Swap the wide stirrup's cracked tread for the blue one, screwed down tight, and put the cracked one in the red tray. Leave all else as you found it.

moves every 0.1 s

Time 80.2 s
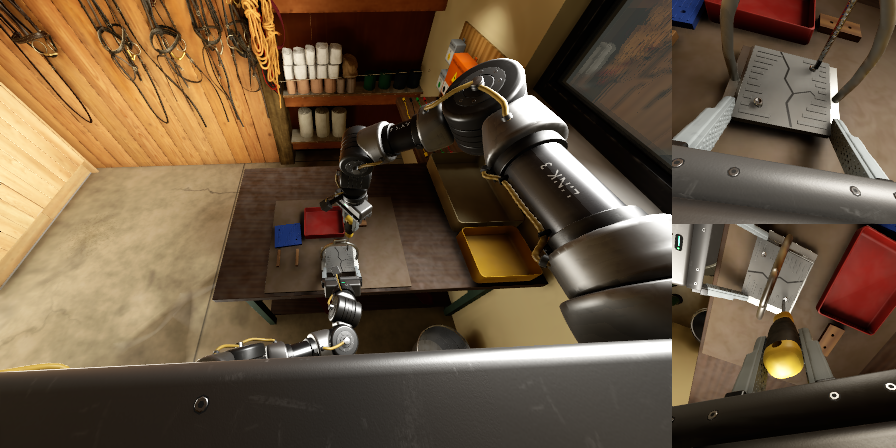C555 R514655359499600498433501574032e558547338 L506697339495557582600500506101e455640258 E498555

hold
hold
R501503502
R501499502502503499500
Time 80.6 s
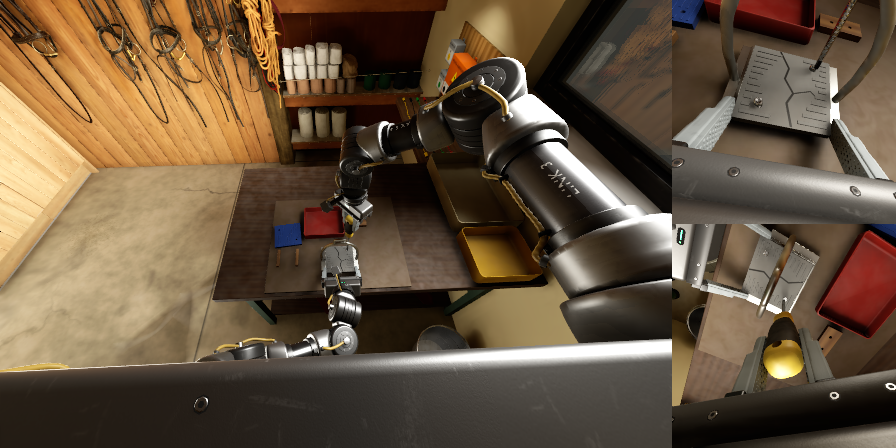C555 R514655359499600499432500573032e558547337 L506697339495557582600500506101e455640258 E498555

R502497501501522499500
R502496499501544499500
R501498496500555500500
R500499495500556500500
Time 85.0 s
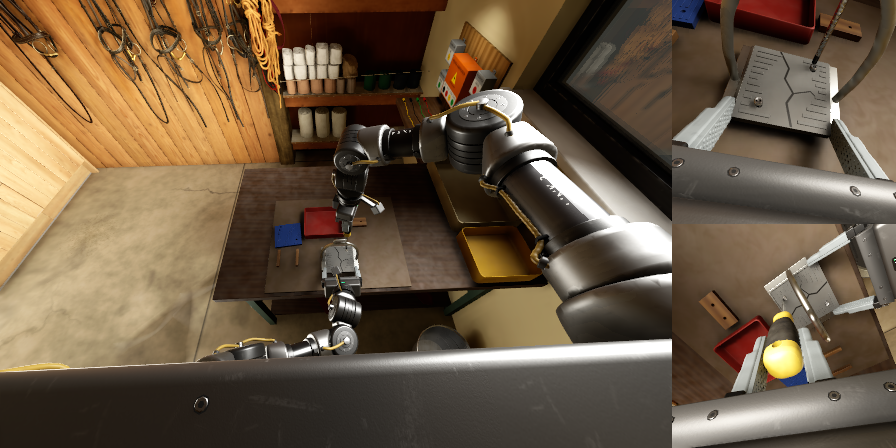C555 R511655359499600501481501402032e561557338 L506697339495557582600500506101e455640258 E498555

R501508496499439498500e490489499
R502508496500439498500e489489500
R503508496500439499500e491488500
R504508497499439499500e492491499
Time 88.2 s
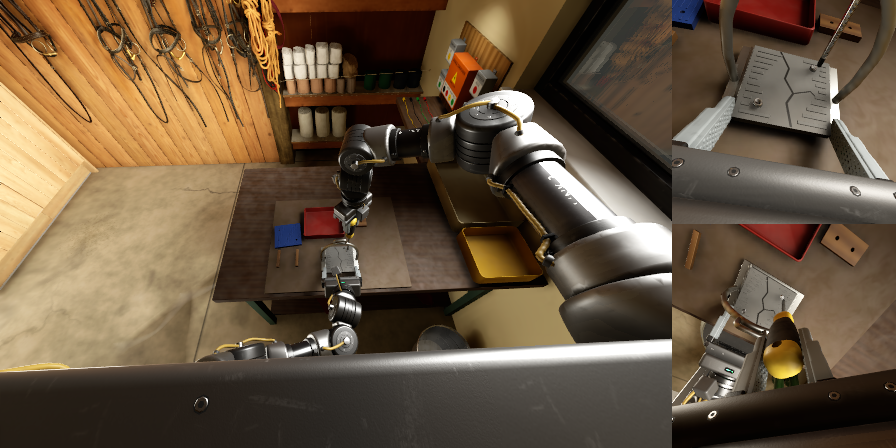C555 R514654356500600500576500564032e565558337 L506697339495557582600500506101e455640257 E498555

R497500498500557500500
R497500499500557500500e497505500
R497500500500557500500e496500500
R496499501500557500500e495499500
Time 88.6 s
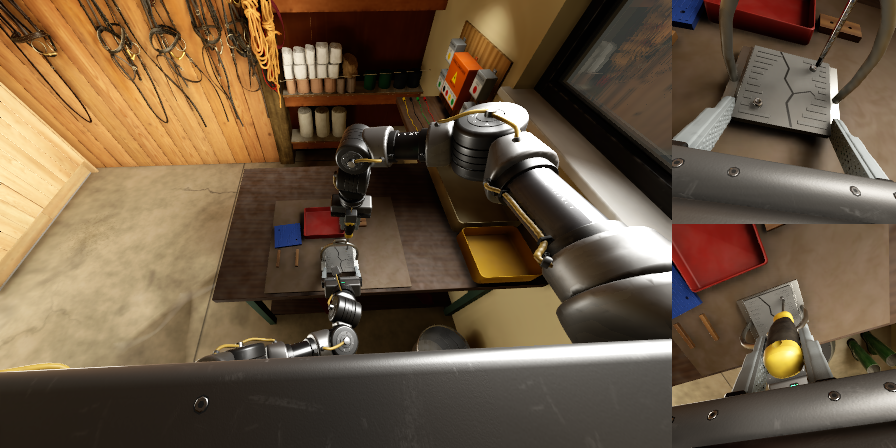C555 R512654356500600500599500485032e564561336 L506697339495557582600500506101e455640257 E498555

R496500501500557500500e495500500
R497500502500557500500e496499500
R498500503500556500500e496501500
R498499503500557500500e498501499
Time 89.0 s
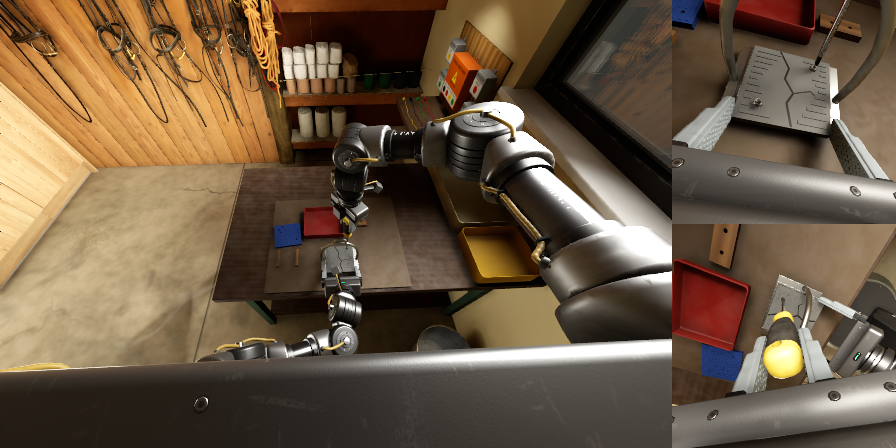C555 R511654357500600500554500416032e563561336 L506697339495557582600500506101e455640257 E498555

R499500503500557500500e499499499
R500500503500557500500e498500500
R501500503500554500500e499498500
R500499502500533500500
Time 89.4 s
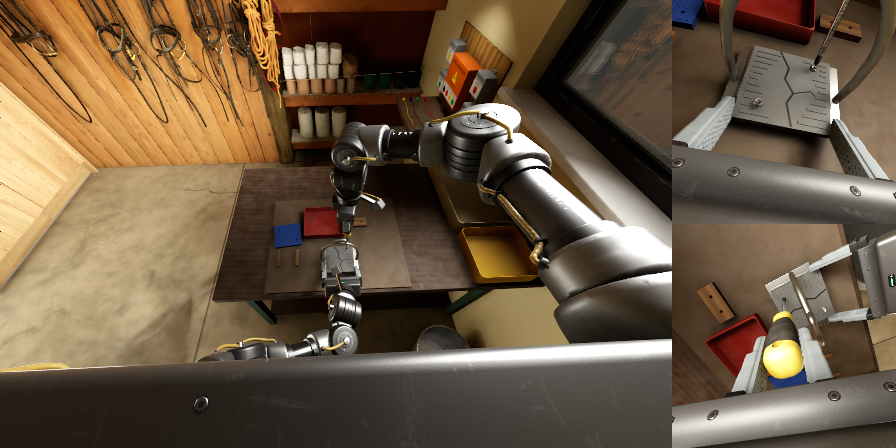C555 R511654358500600500473500404032e562561336 L506697339495557582600500506101e455640257 E498555

R500499501500512500500
hold
hold
R500502500500514500500
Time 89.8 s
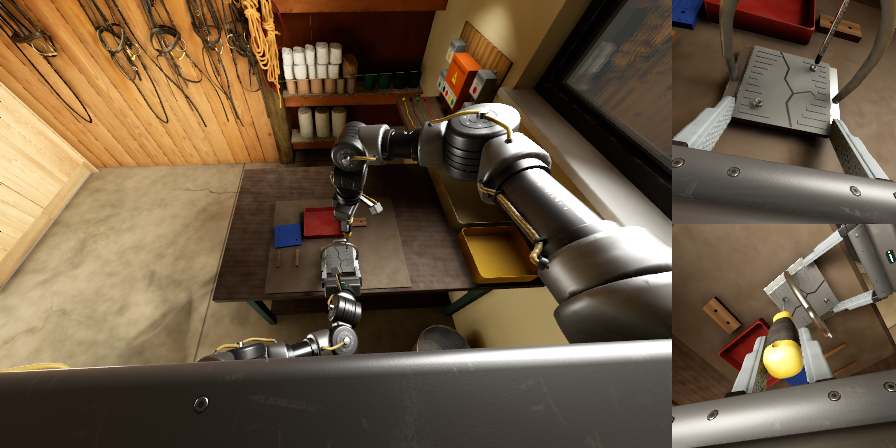C555 R511654358500600500463500407032e562561336 L506697339495557582600500506101e455640257 E498555

R501503501500529500500e502506499
R502502501500535500500e501502500
R502500502500535500500e501499500
R501500501500534500500
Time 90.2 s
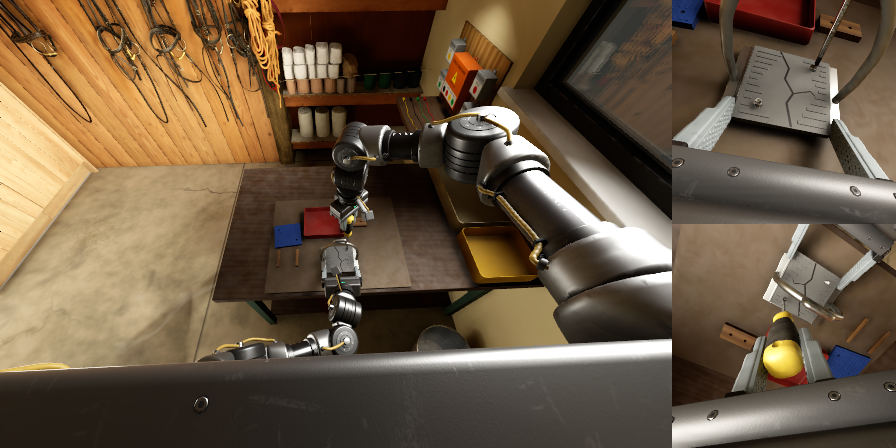C555 R512655359500600500425500434032e562563336 L506697339495557582600500506101e455640257 E498555

R502501501500534500500
R502501501500534500500
R502501501500532500500e503505499
R501503500500520500500
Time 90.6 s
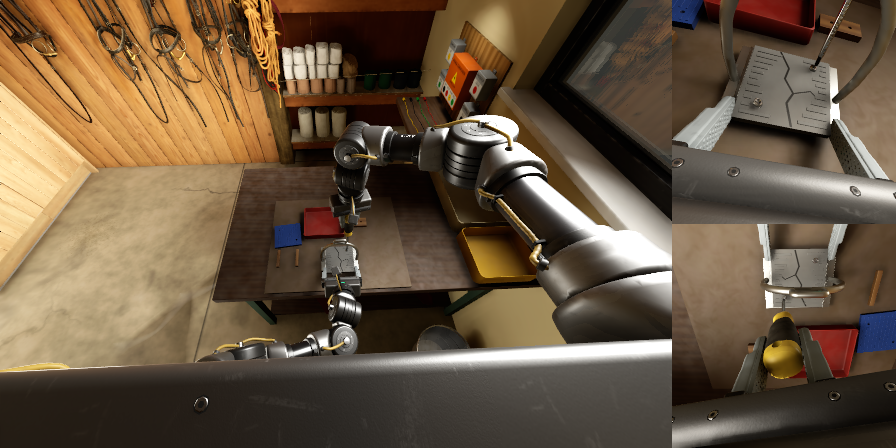C555 R512655359500600500402500478032e563566336 L506697339495557582600500506101e455640257 E498555

R501505500
R500507499
R500508499500496500500
R499509499500475500500
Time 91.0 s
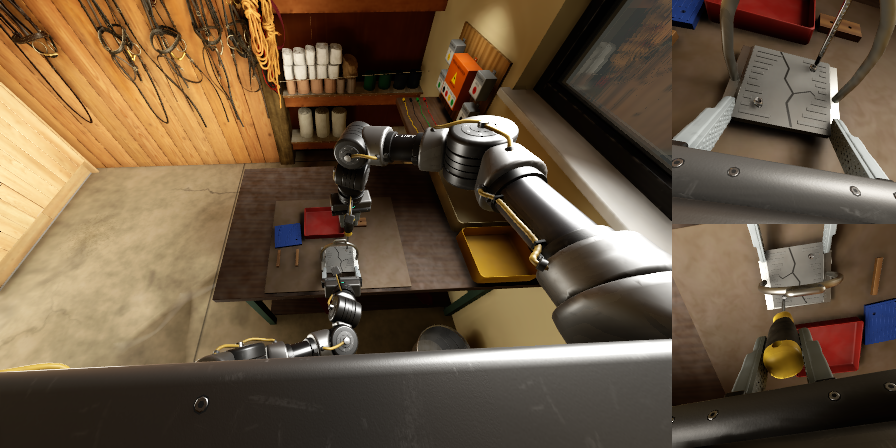C555 R512655360500600500401500483032e563566337 L506697339495557582600500506101e455640258 E498555

R498509499500452500500
R498509498500441500500e496492501
R499509497499440500500e496489501
R500509496499440500500e493489502
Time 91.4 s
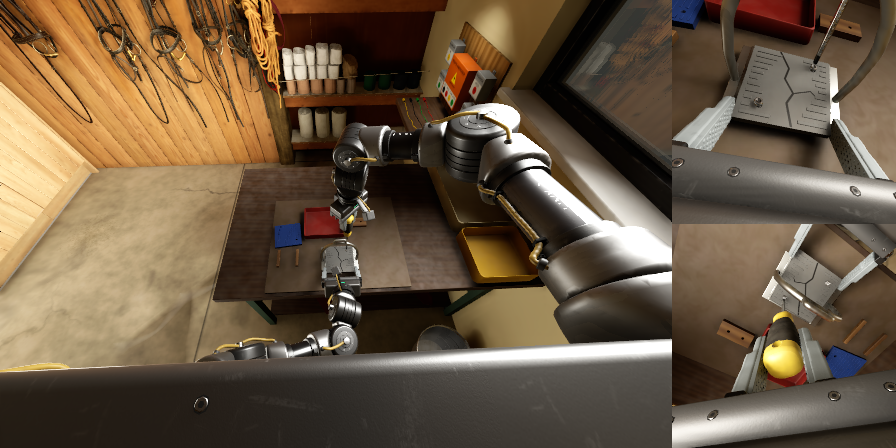C555 R511655360500600501440500420032e562561337 L506697339495557582600500506101e455640258 E498555

R500509496499439499500e494493500
R501509496499438499500
R502509496500439499500
R503509496500439499500
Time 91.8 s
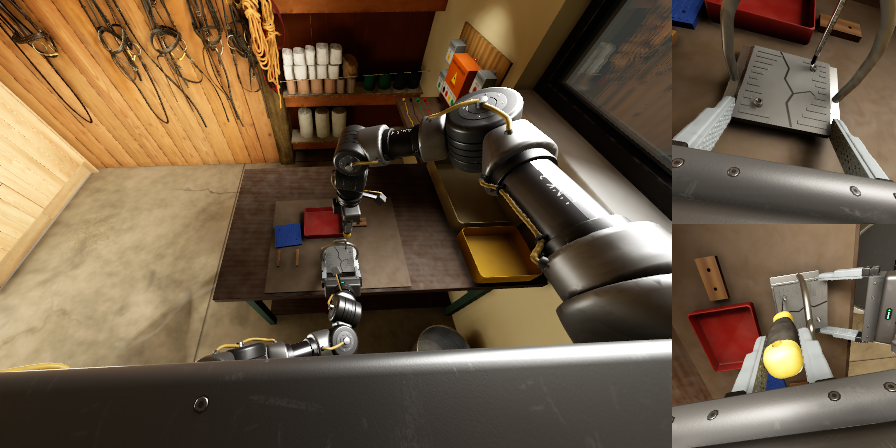C555 R511655358499600501525501403032e561556338 L506697339495557582600500506101e455640258 E498555

R504509497500439498500e490488500
R504509498500439498500e488486499
R505509498500440498500e490490500
R505509499501439498500e494497499
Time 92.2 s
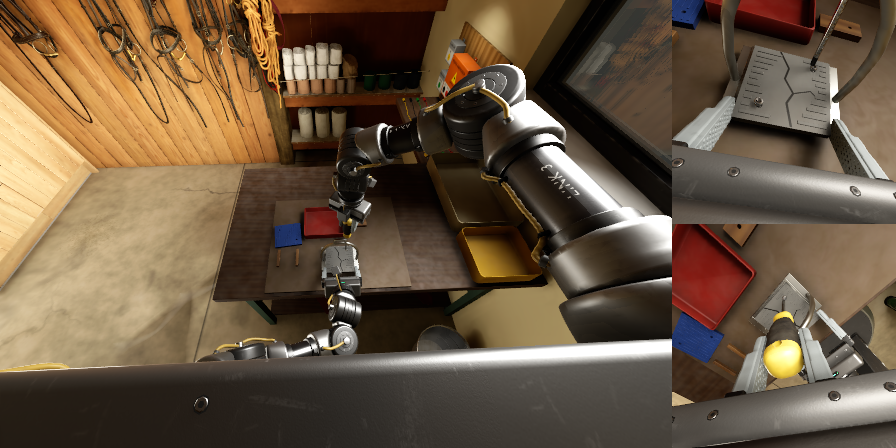C555 R512655357498600500591501458032e558549338 L506697339495557582600500506101e455640258 E498555

R505509500501439498500e497503500
R506509501500439498500e498505501
R506509501500440499500e500505501
R506509502501439499500e501505501
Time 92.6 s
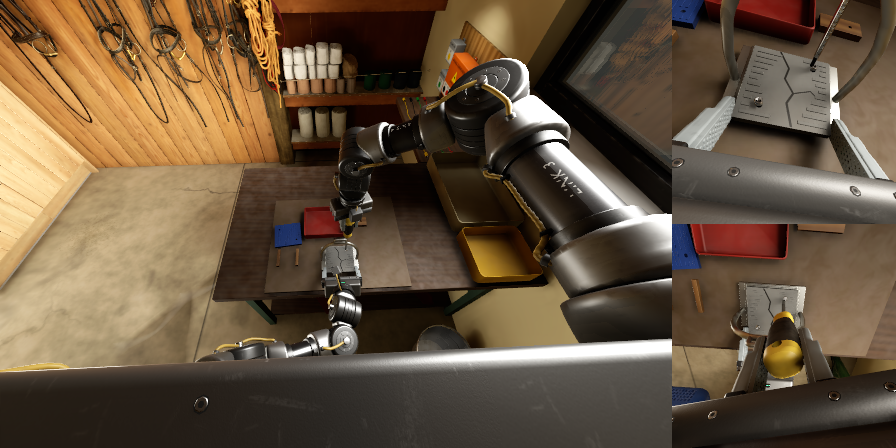C555 R513655357498600500589502545032e559548338 L506697339495557582600500506101e455640258 E498555

R505509502501440498500e497505501
R505509503501440498500e496505500
R505509503501440498500e497506501
R504509504501440498500e494504500
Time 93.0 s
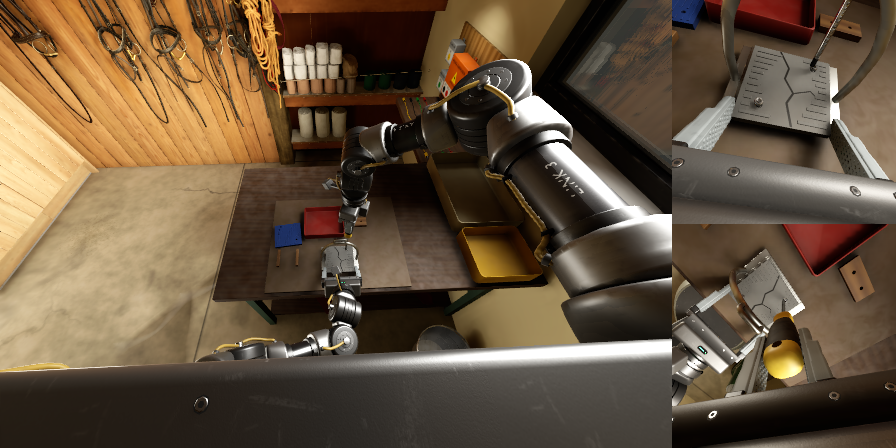C555 R513655358498600499522501597032e560548338 L506697339495557582600500506101e455640258 E498555

R503509504502439498500e494505500
R503509504502439498500e495507500
R503509505502444498500
R503508504502464498500
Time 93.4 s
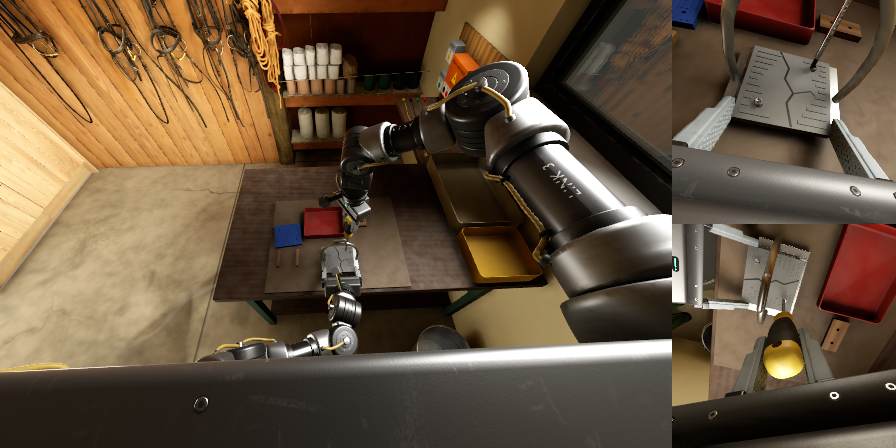C555 R513655359498600499440500580032e558548338 L506697339495557582600500506101e455640258 E498555

R503508502502486498500
hold
hold
R502503502
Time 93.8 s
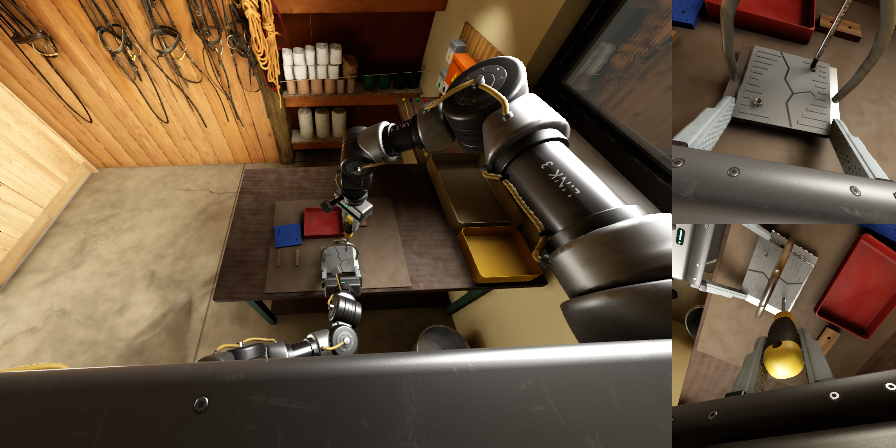C555 R514655359498600499431500573032e558547338 L506697339495557582600500506101e455640258 E498555

R501498502501503498500
R501497501500523498500
R501497497500546500500
R502499495500556500500
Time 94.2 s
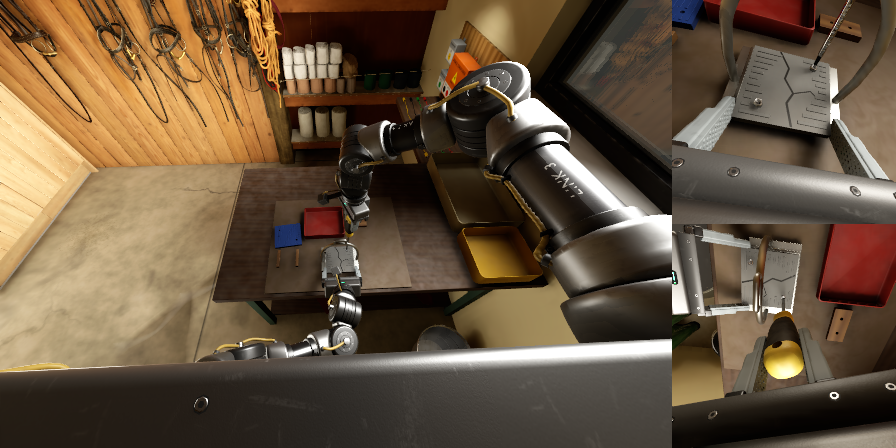C555 R514654358500600500471500596032e559548337 L506697339495557582600500505101e455640257 E498555

R502500495500558500500
R500500496500558500500
R498500497500558500500
R497500497500558500500
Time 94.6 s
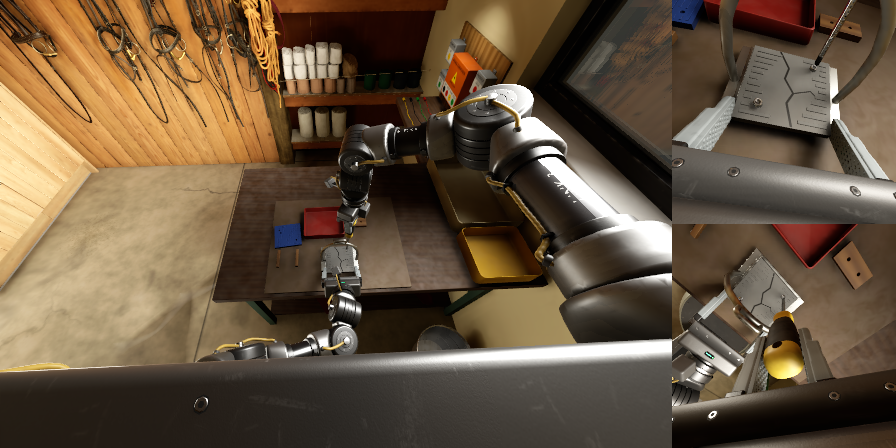C555 R514654356500600500554500584032e563555337 L506697339495557582600500506101e455640257 E498555

R497500496500559500500
R497500497500559500500
R497500498500559500500e500511499
R496500499500558500500e496503500
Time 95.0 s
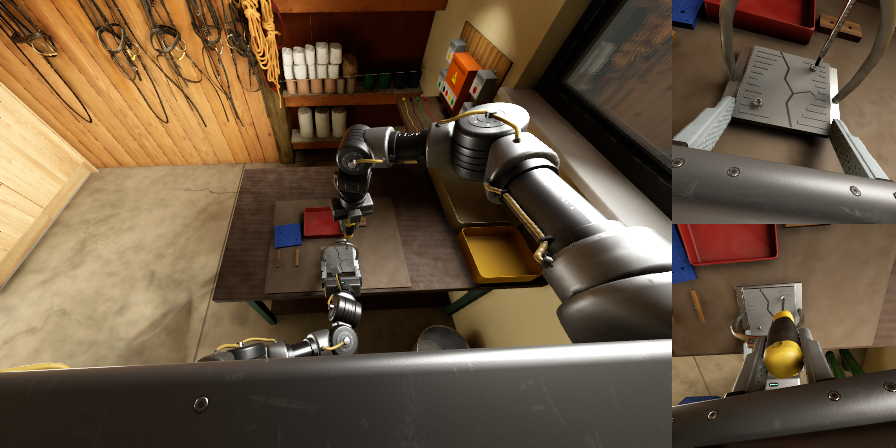C555 R513654355500600500599500511032e565561337 L506697339495557582600500506101e455640257 E498555

R495500500500559500500e495501500
R495500501500558500500e495500500
R496500501500559500500e495499500
R497499502500558500500e495500500
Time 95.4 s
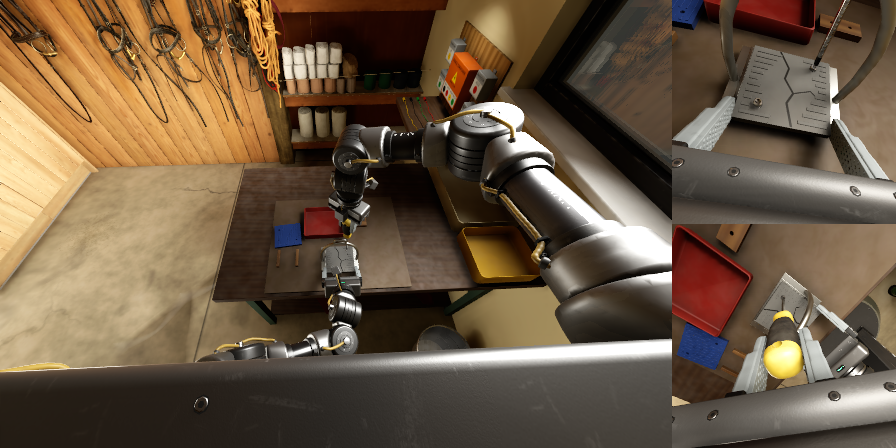C555 R511654356500600500572500431032e563561336 L506697339495557582600500506101e455640257 E498555

R497499503500559500500e495499500
R498500503500558500500
R499500504500559500500e499501499
R500500504500558500500e497500500
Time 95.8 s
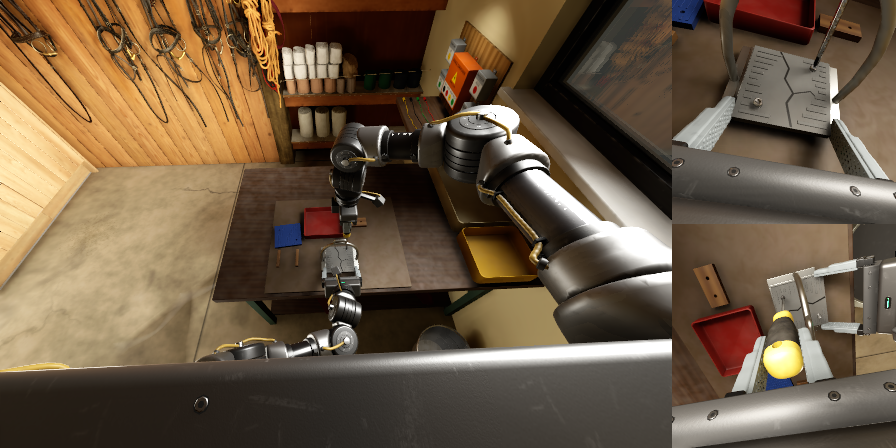C555 R510654357500600500494500400032e562562336 L506697339495557582600500506101e455640257 E498555

R501499504500559500500e499499500
R502500503500559500500e500501500
R503500503500559500500e501501500
R503500502500559501500e502499501
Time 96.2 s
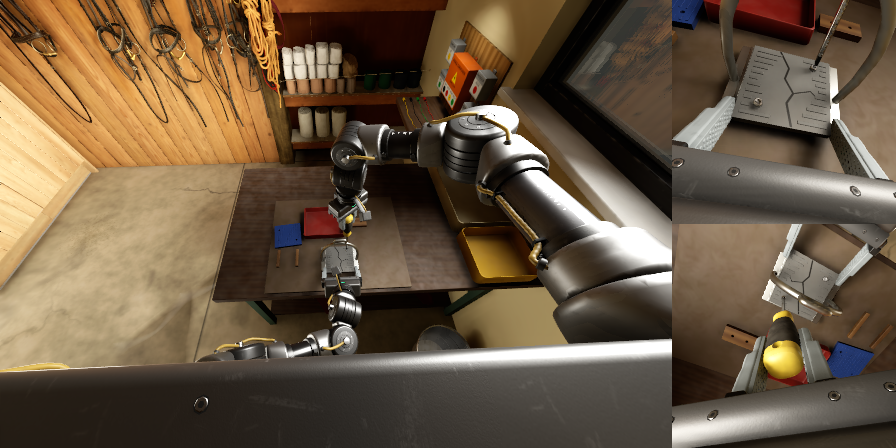C555 R511654359500600500419500442032e561562336 L506697339495557582600500506101e455640257 E498555

R503500502500554501500
R502499501500534500500e502502500
hold
R500499500500502500500
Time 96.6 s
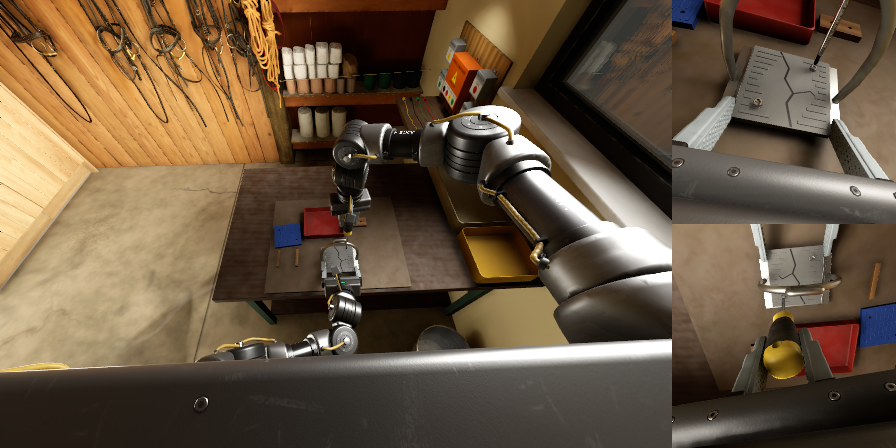C555 R512654359500600500402500479032e562562336 L506697339495557582600500506101e455640257 E498555

R500500500
hold
hold
R501502500
R501504500
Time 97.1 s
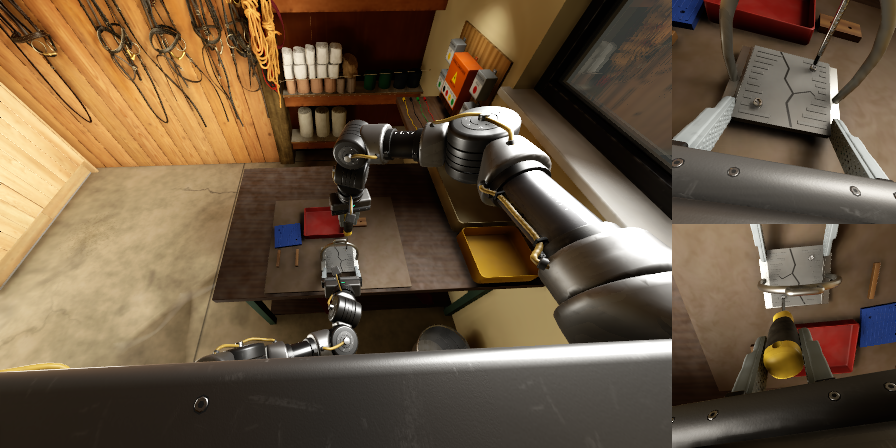C555 R512655360500600500402500480032e562563336 L506697339495557582600500506101e455640257 E498555

R500505500
R499506500500496500500
R498504499500476500500
R497504498501454500500
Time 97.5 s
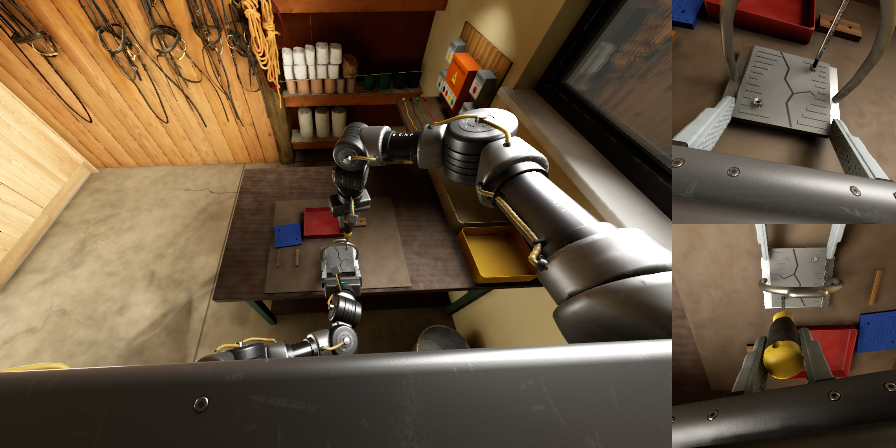C555 R512656360500600500406500466032e562563337 L506697339495557582600500506101e455640258 E498555

R497504497500443500500e494488501
R498504496500441500500e492485502
R499504495500441500500e492486502
R500504496500441499500e493488500
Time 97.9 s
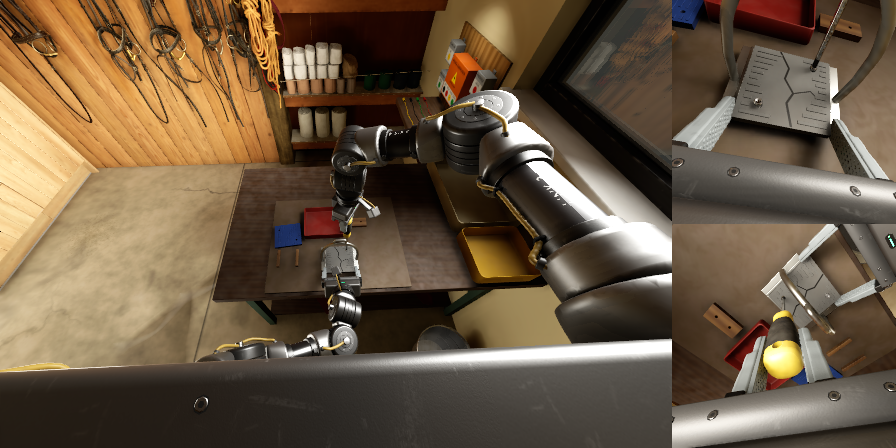C555 R510656358500600500464500407032e559557337 L506697339495557582600500506101e455640257 E498555

R501505496500441499500e492488500
R501505496500441499500e491487500
R502505496500441499500e491487499
R503504497500441499500e494490500
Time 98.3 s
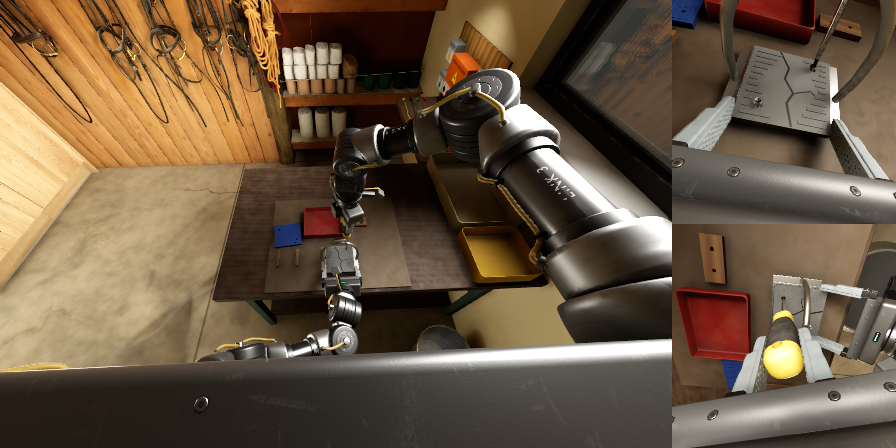C555 R511655357499600500548501412032e557550337 L506697339495557582600500506101e455640258 E498555

R504505498500441499500e497496500
R504505498500441499500e500502501
R504505499500441499500e502504501
R505504499500441500500e503503500 Le499501499
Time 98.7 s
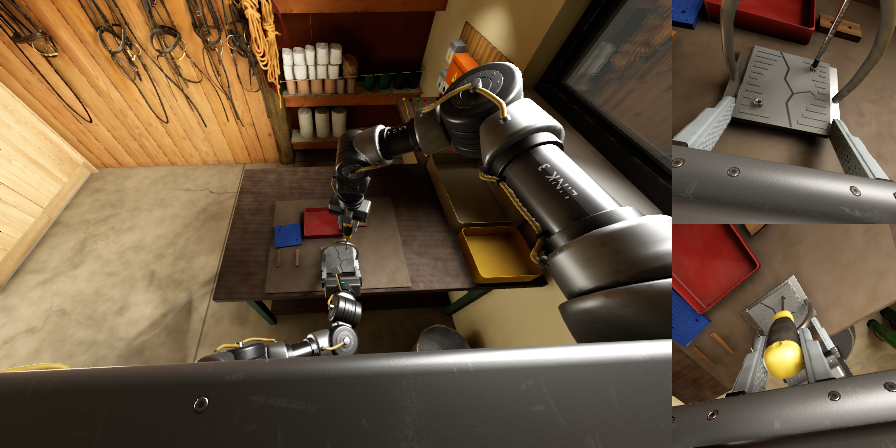C555 R512655356500600500598500481032e557548337 L506696339495557582600500506101e454640258 E498555

R505504500500441500500e503501501
R504504501500441499500e499501500
R503504502501441499500e499503499
R503504502501442500500e502502500
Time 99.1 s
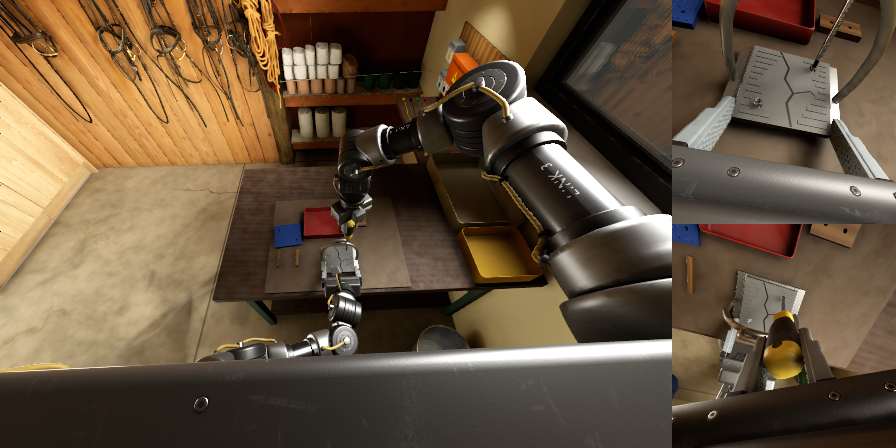C555 R513656356500600500578500563032e558548337 L506697339495557582600500506101e455640257 E498555

R503504503500441500500e501502500
R502504504500442500500e501504500
R501504504500441500500e500505499
R500504503500441500500e498502501
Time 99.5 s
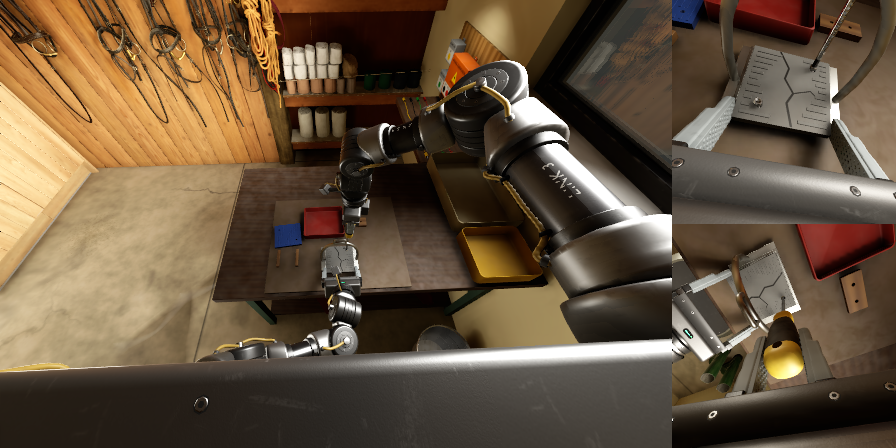C555 R514656358500600500502500600032e558548337 L506697339495557582600500506101e455640257 E498555

R500504504500441500500e497502500
R500504504500445500500e500506500
R500504502500465500500
hold
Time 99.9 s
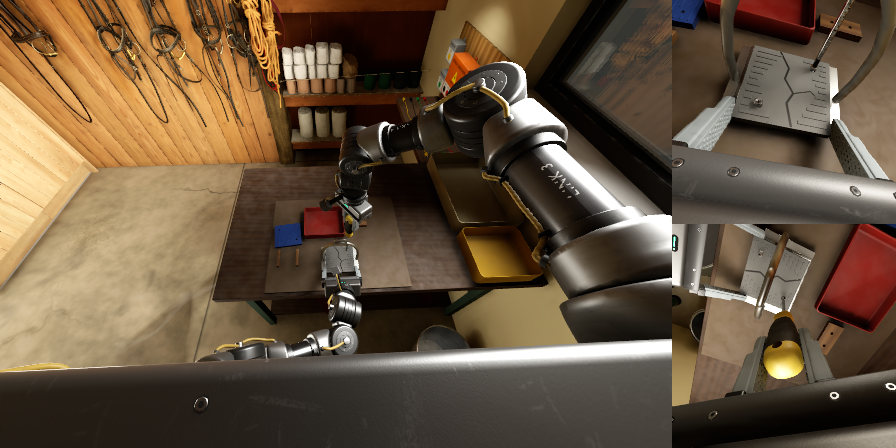C555 R514655359500600500435500576032e558548337 L506697339495557582600500506101e455640257 E498555

hold
hold
R501500500
R501496500500503499500
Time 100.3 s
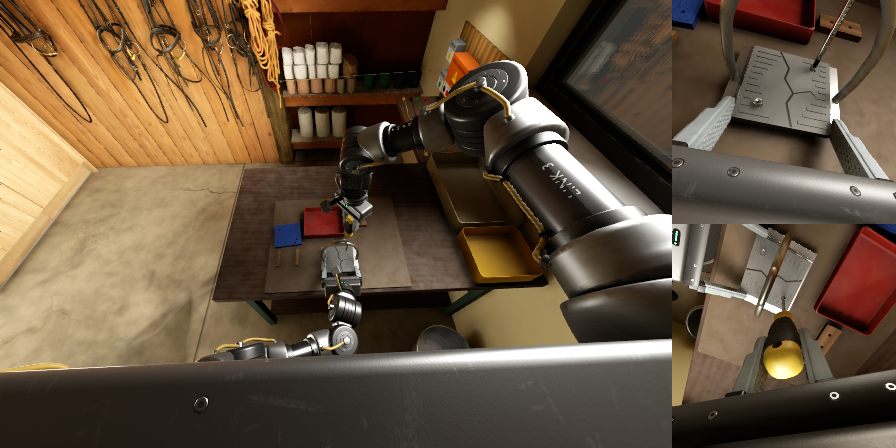C555 R514655359499600500434500575032e559548337 L506697339495557582600500506101e455640257 E498555

R502495499500524499500
R502497497500546500500
R501499495500556500500
R501499495500557500500
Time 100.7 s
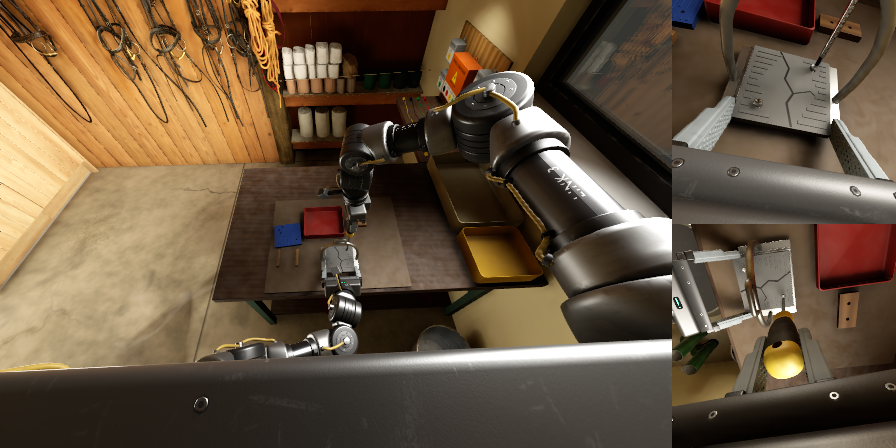C555 R514654357500600500495500600032e562551337 L506697339495557582600500506101e454640257 E498555

R499500496500557500500
R498500496500557500500
R497500496500558500500
R497500496500558500500
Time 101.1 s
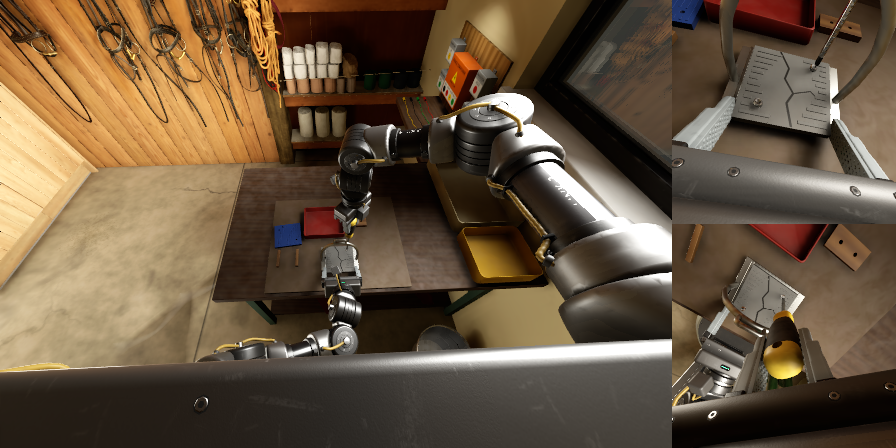C555 R514654356500600500572500569032e565558337 L506697339495557582600500506101e455640257 E498555

R497500497500558500500e500511499
R496499498500558500500e499503499
R495500499500558500500e495499500
R495500500500557500500e495501500
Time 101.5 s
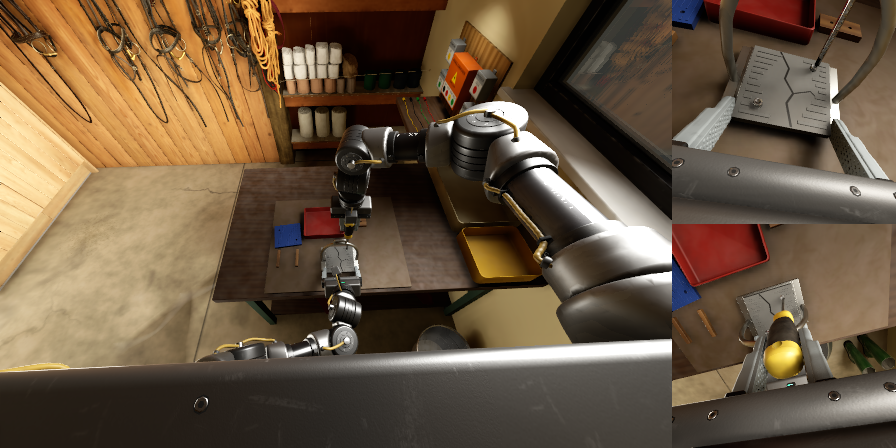C555 R512654355500600500599500490032e564561337 L506697339495557582600500506101e455640257 E498555

R495499501500557500500e497502499
R496499502500558500500e494502500
R497500503500558500500e495499500
R497500503500558500500e495501500
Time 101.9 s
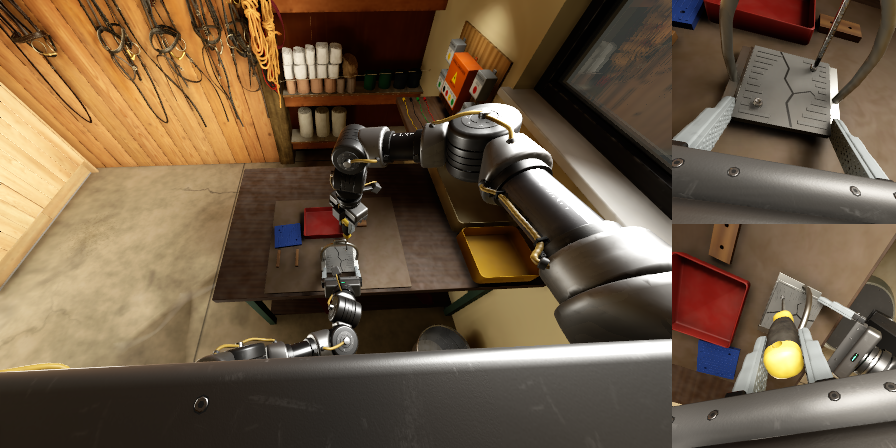C555 R510654356500600500557500418032e562562336 L506697339495557582600500506101e455640257 E498555

R498499504500558500500e496499500
R499500504500558500500e496500500
R500500504500557500500e498500500
R501500504500557500500e499501500
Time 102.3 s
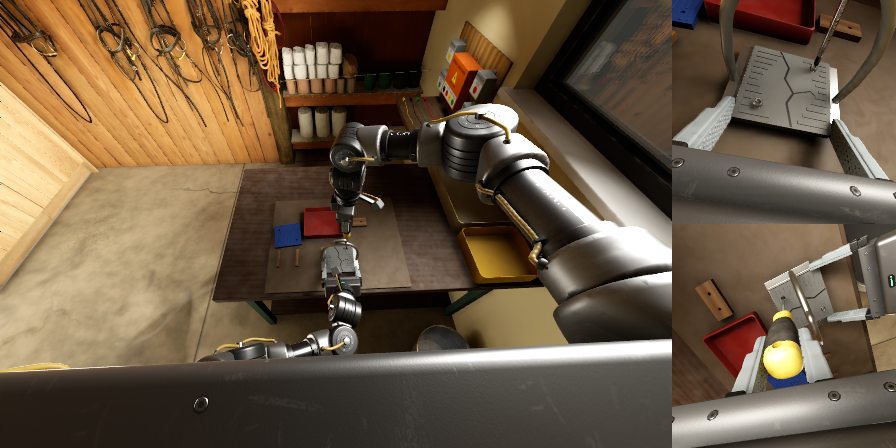C555 R510654358500600500474500403032e561562336 L506697339495557582600500506101e455640257 E498555

R502499504500557500500e500501500
R503499503500558500500e502500500
R504500502500558500500e503503500
R503500502500554500500e504507499
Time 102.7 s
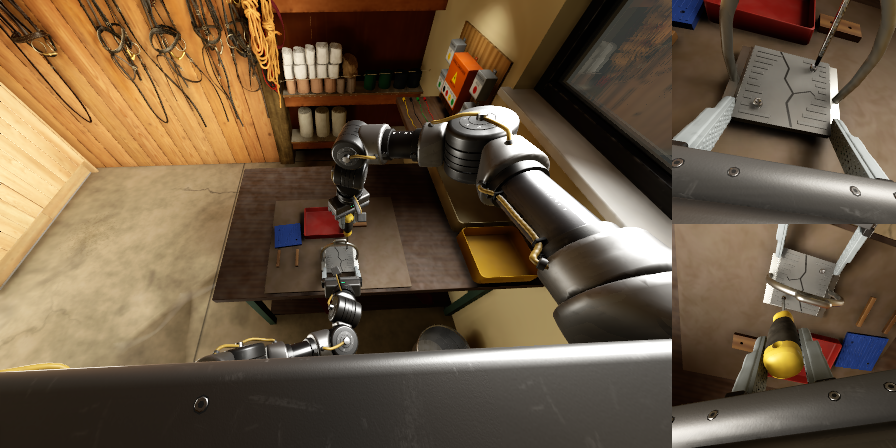C555 R511654359500600500410500456032e562562336 L506697339495557582600500506101e455640257 E498555

R502500501500534500500
hold
hold
R500499500500500500500
hold
